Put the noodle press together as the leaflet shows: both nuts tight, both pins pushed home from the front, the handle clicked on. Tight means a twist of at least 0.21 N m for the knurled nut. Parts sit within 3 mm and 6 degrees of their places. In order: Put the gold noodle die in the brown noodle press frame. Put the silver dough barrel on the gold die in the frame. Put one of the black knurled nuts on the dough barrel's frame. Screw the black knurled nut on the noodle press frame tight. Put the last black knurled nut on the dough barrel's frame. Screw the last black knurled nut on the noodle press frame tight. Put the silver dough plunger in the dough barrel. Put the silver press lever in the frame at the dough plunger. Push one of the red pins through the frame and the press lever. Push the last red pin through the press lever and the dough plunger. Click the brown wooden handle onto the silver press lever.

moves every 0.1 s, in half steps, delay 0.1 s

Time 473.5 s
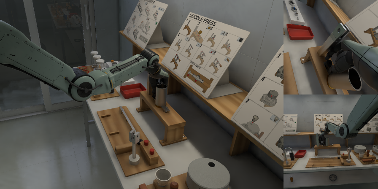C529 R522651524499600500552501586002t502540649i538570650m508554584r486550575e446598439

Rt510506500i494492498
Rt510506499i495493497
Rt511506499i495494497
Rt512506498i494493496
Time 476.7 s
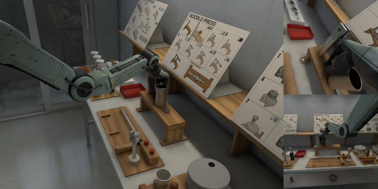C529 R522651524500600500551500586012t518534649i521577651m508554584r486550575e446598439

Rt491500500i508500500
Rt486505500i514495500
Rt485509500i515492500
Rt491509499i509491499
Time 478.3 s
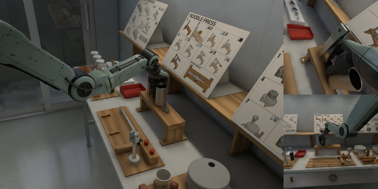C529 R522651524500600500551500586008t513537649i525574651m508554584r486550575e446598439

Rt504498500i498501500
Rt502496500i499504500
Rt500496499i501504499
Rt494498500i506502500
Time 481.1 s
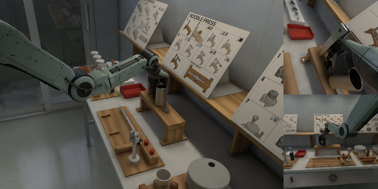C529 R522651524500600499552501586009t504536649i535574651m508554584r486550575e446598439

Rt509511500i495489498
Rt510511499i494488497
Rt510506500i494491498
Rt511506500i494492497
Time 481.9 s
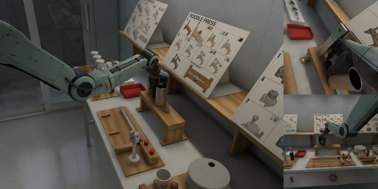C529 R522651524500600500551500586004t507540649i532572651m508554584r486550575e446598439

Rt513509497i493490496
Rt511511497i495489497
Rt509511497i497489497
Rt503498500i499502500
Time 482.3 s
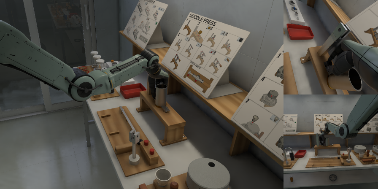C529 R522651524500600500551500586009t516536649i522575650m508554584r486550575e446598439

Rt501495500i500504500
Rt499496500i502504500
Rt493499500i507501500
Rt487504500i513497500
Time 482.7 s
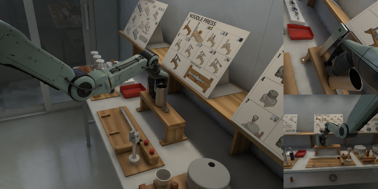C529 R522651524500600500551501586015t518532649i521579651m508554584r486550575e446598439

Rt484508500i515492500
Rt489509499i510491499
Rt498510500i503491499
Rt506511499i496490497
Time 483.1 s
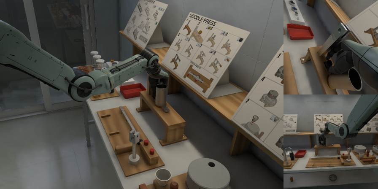C529 R522651524500600500552501586006t502538649i537572650m508554584r486550575e446598439

R498500501t510511499i494489497
Rt510506500i494492498
Rt510505500i495493498
Rt511505499i495494497
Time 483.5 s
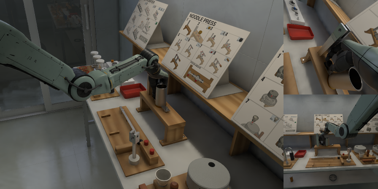C529 R522651524500600500552501586000t504543649i535568650m508554584r486550575e446598439

Rt512506498i495493496
Rt513507498i494493497
Rt513507498i493493497
Rt513509498i493492497
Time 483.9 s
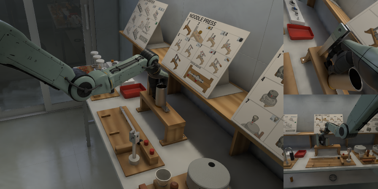C529 R522651524500600500551500586004t508539649i531571650m508554584r486550575e446598439

Rt512510497i494491496
Rt511511497
Rt505499499i497501499
Rt503496500i499504500
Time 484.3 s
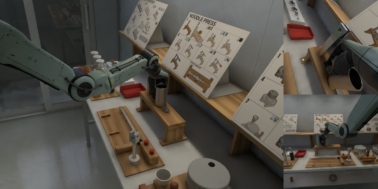C529 R522651524500600500551500586010t517535649i522575650m508554584r486550575e446598439

Rt501496499i500504500
Rt496498500i505502500
R500500500t489502500i511498500
Rt484506500i515494500
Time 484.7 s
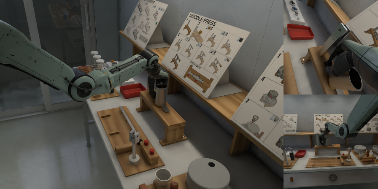C529 R522651524500600500551501586016t518532648i522579650m508554584r486550575e446598439

Rt485509500i513492500
Rt494509500i506491500
Rt503511499i498490498
Rt510512499i494488497
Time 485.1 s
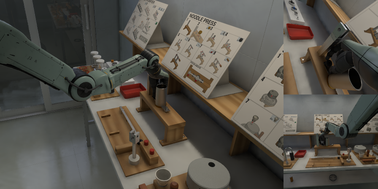C529 R522651524499600500552501586004t501539649i538571650m508554584r486550575e446598439

Rt511507500i494491498
Rt510506500i495492498
Rt511506499i495493497
Rt511506499i494493497
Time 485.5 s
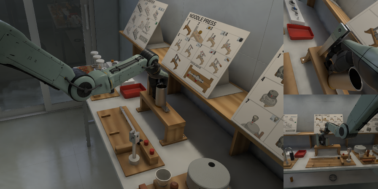C529 R522651524500600500552500586000t505542649i535569651m508554584r486550575e446598439

Rt512506498i493493496
Rt514507498i493493496
Rt514508497i493492496
Rt514510497i494491496
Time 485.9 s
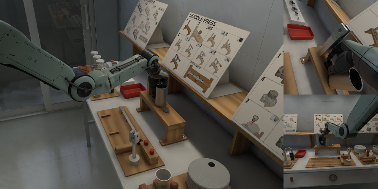C529 R522652524500600500551501586006t508538649i529573650m508554584r486550575e446598439

Rt512511497i495489497
Rt506500500i496500500
Rt503498500i499502500
Rt501496499i500503499
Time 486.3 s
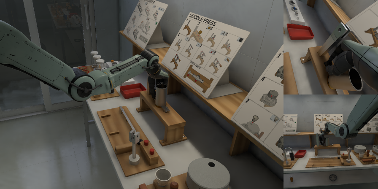C529 R522652524500600500551500586011t518535649i521577651m508554584r486550575e446598439

Rt498497499i503502499
Rt492500500i509500500
Rt486505500i514496500
Rt484509500i514492500
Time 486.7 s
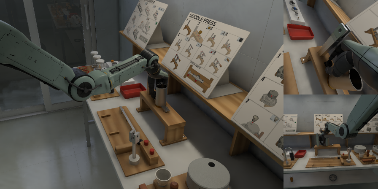C529 R522651524500600500551501586016t516531648i524579650m508554584r486550575e446598439

Rt490509500i508491500
Rt499510500i501490499
Rt508511500i496489498
Rt510511499i494488497
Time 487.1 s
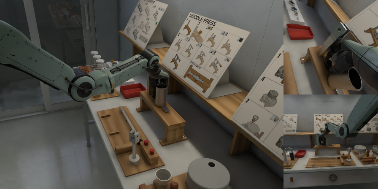C529 R522651524499600500552501586002t502541649i538570650m508554584r486550575e446598439

Rt511506500i495492498
Rt511506499i495493497
Rt512506499i494493497
Rt512506498i493493496
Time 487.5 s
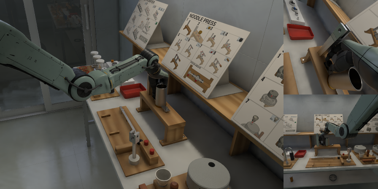C529 R522651524500600500551500586001t505541649i535569651m508554584r486550575e446598439

Rt512507498i493493496
Rt513508497i493492496
Rt512509497i494491496
Rt511510497i495490497
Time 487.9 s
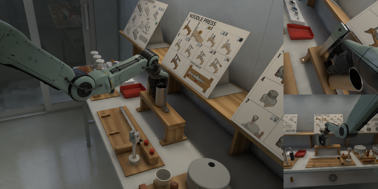C529 R522652524500600500551500586007t511537649i528574650m508554584r486550575e446598439

Rt509511497
Rt503498500i497502500
Rt502496500i499504500
Rt500496500i501504500
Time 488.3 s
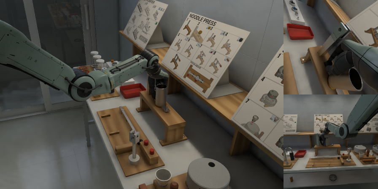C529 R522652524500600500551500586010t518535649i521576650m508554584r486550575e446598439

Rt494498500i506502500
Rt487502500i512498500
Rt484507500i515493500
Rt488509500i512491500
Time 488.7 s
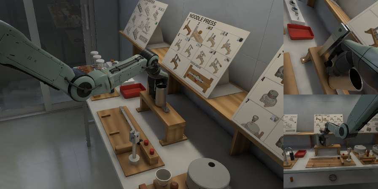C529 R522651524500600500551501586015t513532649i527579650m508554584r486550575e446598439

Rt496510499i504491499
Rt505511499i497490498
Rt509512499i493489497
Rt510506500i494492498
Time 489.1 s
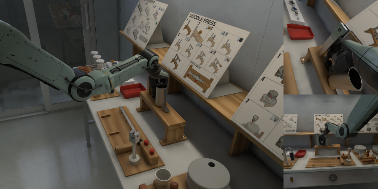C529 R522651524500600500552501586000t503543649i537569650m508554584r486550575e446598439

Rt510506500
Rt511506499i495493497
Rt512506499i495493497
Rt513506498i494493496
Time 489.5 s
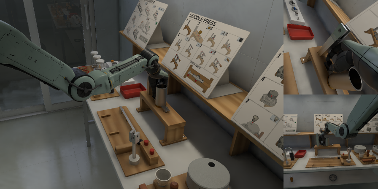C529 R522651524500600500551500586001t505542649i534569651m508554584r486550575e446598439

Rt513507497i493492496
Rt513508497i493492496
Rt513510497i494490496
Ri496490497
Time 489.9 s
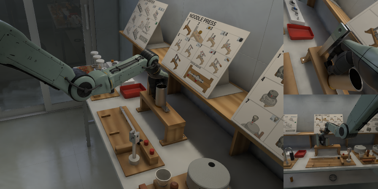C529 R522652524500600500551500586008t512536649i526574650m508554584r486550575e446598439

Rt505500500i497501500
Rt503497500i499503500
Rt502496500i500504500
Rt497497500i504502500
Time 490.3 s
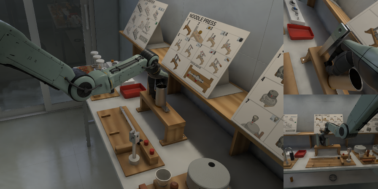C529 R522651524500600500551500586012t518534649i521577651m508554584r486550575e446598439

Rt490501500i510499500
R500500500t485506500i515495500
Rt485509500i514492500
Rt492509499i507492499
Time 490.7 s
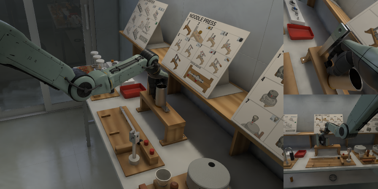C529 R522651524500600500551501586013t510533649i531577651m508554584r486550575e446598439

Rt501510499i499490498
Rt509511499i495489497
Rt510510499i494489497
Rt510506500i495492498
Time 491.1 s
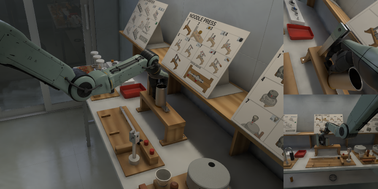C529 R522651524500600500552501586000t503543648i536568650m508554584r486550575e446598439

Rt511505500i495493498
Rt512505499i494493497
Rt512505498i493493496
Rt514506498i493493496
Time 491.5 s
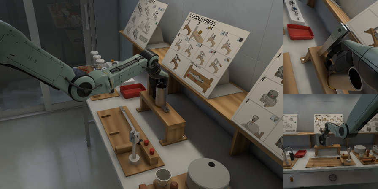C529 R522651524500600500551500586001t505541649i534570651m508554584r486550575e446598439

Rt514508498i493492497
Rt515509498i494492497
Ri495491497
Rt512511497
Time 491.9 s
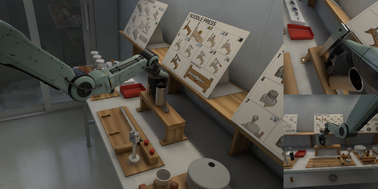C529 R522651524500600500551500586008t511537649i525574651m508554584r486550575e446598439

Rt507507498i499493498
Rt505500499i499501499
Rt504495500i499505500
hold
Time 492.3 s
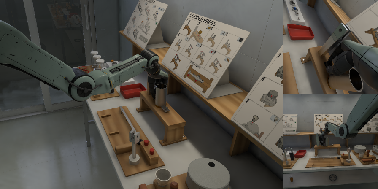C529 R522652524500600500551501586010t516535648i522575650m508554584r486550575e446598439

hold
hold
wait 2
Rt500501500i499501500m500500502r500499502
Rm500500503r500498505
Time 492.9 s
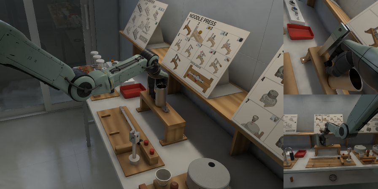C529 R522651524500600499552501586017t519531649i521579650m508554584r486550575e446598439

hold
R500500500499498498500m500500502
R498502501498496496500m500500502
R498502501498496496500t500503500i500495500m500499502
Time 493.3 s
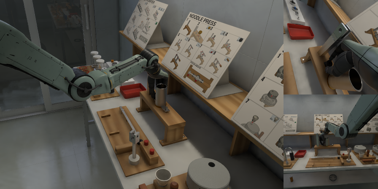C529 R522652524501600499551500586016t519532649i520580650m508553587r486548580e446598439

Rt500505500i500494500
Ri500494500
Rt501500500i500498500
Rt501509498i502489497m500500499r500500499
Rt502519494i503480493m500500496r500500496
Rt503526491i505473489
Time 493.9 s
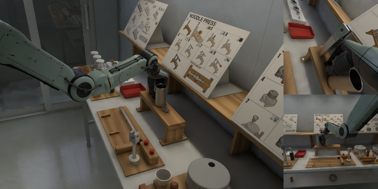C529 R522652524502600499549500587010t519535649i521576650m508553589r486548579e445598439

Rm500500496r500500496
R497500499498508496500t503526491i505474490m500500496r500500497
R497500499497522493500m500500496r500500497
R496500502495532493500m500500496r500501497
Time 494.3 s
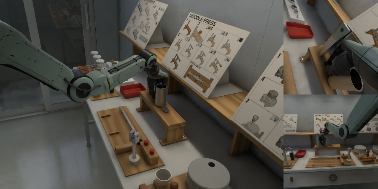C529 R522652524504600498554500584008t519536648i523575650m508553583r486548574e445599439

R496500502493534494500m500500496r500501497
R498500501495534493500
R500498500495536493500t507525492m500500497r500501497
R500498500494536496500
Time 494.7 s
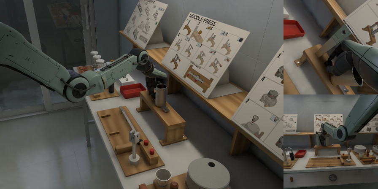C529 R522652524507600493573499568008t515537648i524574650m508553579r486549571e440601441

R500498500495536498500t510525492i501474490m500501497r500501497
R500498500495534498500
R500498500495534498500t511526492r500502499
R501498497497536497500
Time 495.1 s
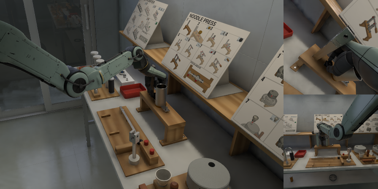C529 R522652525506599488589500546009t515536648i522574650m508554576r486551568e438599446

R501498497497536499500t512526491i503475490
R501498497497528499500
hold
hold
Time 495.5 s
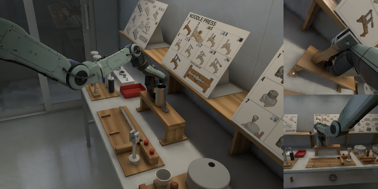C529 R522652525504599486597499526009t515535648i521574650m508554575r486552568e439594452

Rt513527491i504476491
hold
hold
R499498498500500500500t514527491
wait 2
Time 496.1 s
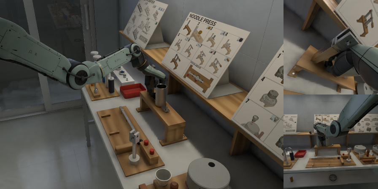C529 R522652525504599486596499527009t515535648i521574650m508554575r486552568e439594452

hold
R500498500500500500500
Rt515528491
hold
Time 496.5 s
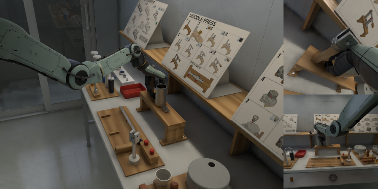C529 R522652525504599486596500528009t516535648i521574650m508554575r486552568e439594452

hold
Rt511520495i502483495
Rt503506499i500495499
Rt500499500i500501500
R499500498
Rt501500500i500501500
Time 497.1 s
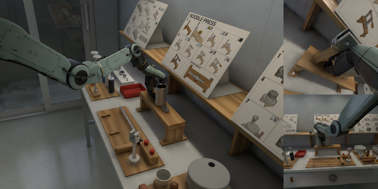C529 R522652525504599486596500528012t515533649i521575650m508554575r486552568e439594452

Rt501500500
Rt501497500i499503500
Rt503495499i499506499m500500502r500498504
Rt504495500i499507499m500499508r500499506
Rt503498500i499505500m500499506r500499506
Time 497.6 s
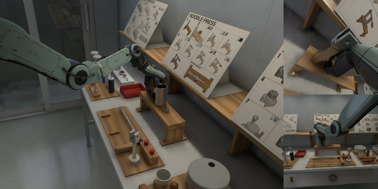C529 R522652525504599486596499527018t517530648i520580650m508554576r486551570e439594452

Ri500501500m500500507r500499506
Rt501501500m500500503r500498505
Ri500499500r500498505
Rm500500503
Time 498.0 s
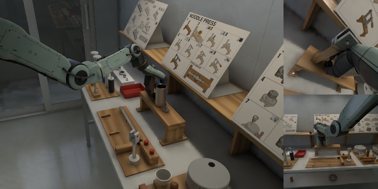C529 R522652525504599486596499527020t519529648i520583650m508553584r486549577e439594452

Rt500501500
R500500500500498500500
R499498498500488500500m499500503
R498498496500474500500
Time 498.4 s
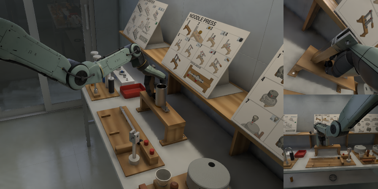C529 R522652525505599486596499529019t519530648i520583650m508553587r486548579e439594452

R498500496501468502500
R498500496503466503500m500500501
R499500498503464503500m500500501
R501500497503466503500
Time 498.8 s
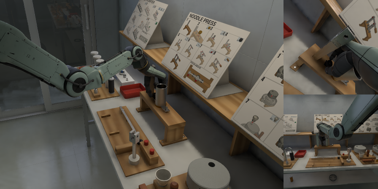C529 R521652524507599488586500551019t519530648i520583650m508552589r486548579e438598447

R502500499506466504500
R501498497506466504500
R499500498504466505500
R501502497505466507500
